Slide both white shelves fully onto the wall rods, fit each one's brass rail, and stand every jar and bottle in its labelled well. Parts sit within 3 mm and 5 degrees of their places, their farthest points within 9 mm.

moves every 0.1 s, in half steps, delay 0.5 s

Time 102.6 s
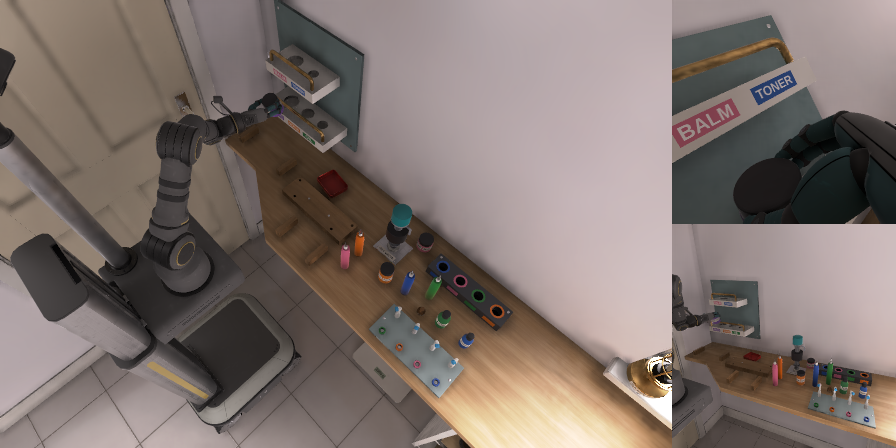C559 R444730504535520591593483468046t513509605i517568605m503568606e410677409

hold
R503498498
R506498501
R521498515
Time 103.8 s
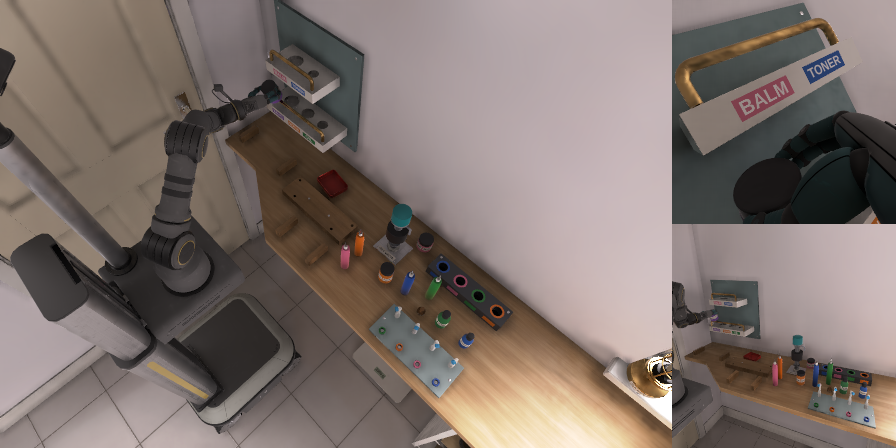C559 R445729518533518593594481470046t513509605i517568605m503568606e410684416

R515534511471500528500
R509534506470500530500
R505534504472498530500
R504528502479500523500
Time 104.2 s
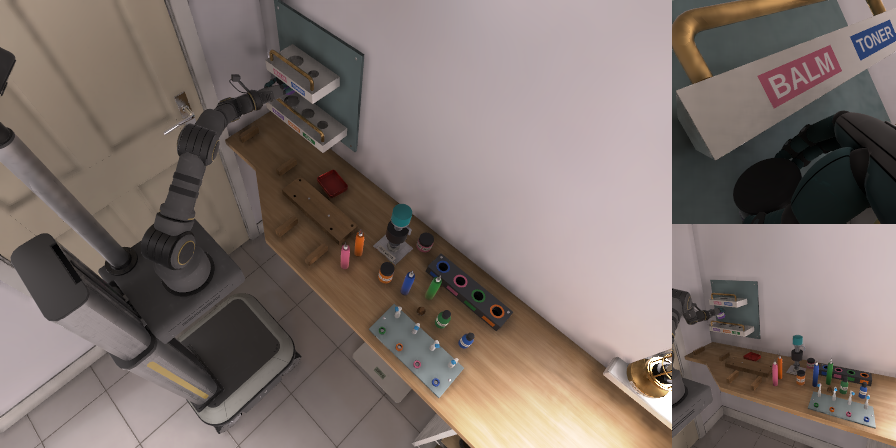C559 R456730529533521592594482471046t513509605i517568605m503568606e414692422

R503526500486500515500
R502524499
R503522498
R502520499
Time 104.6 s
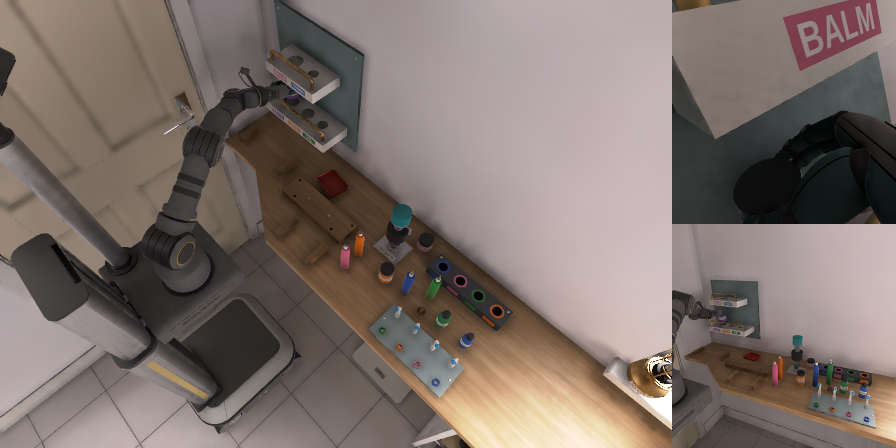C559 R459737531528540587596493473046t513509605i517568605m503568606e416695423

R500518497t500518498m501492498
R500516497
hold
hold
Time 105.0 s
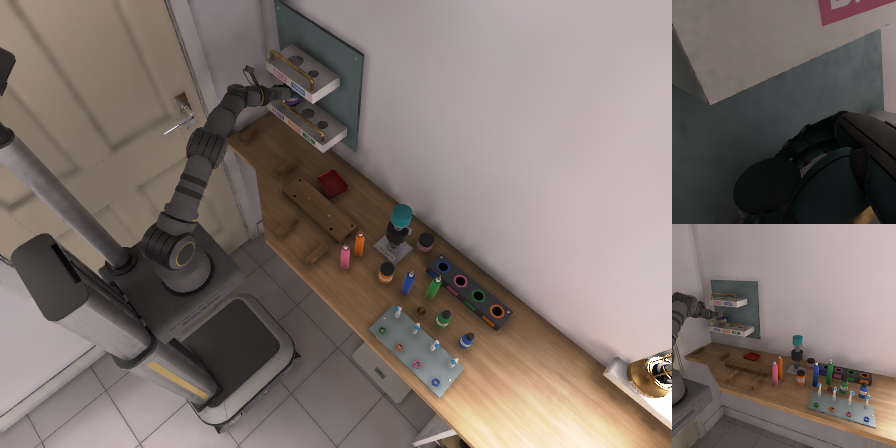C559 R459742531524550584596499473046t513509605i517568605m503568606e418697423

hold
hold
Rt500509499i500495499m500496499
R503498498t499500500i500499500m500499500
